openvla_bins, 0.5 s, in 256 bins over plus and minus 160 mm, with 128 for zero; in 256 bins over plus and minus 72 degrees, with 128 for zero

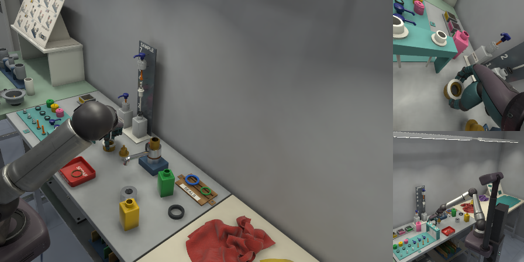R -373 47 1331, -13 82 56, -4 -57 82, 52, tips 15 11 125, 24 78 126, 6 78 126, -10 43 56, -22 42 51. Base. Camera 857, 13 -82 -55

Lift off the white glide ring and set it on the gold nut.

128 128 128 128 128 128 177 128 122 128 128 136 128 128 137 128 128 126 132 128 127 132 128 128 128
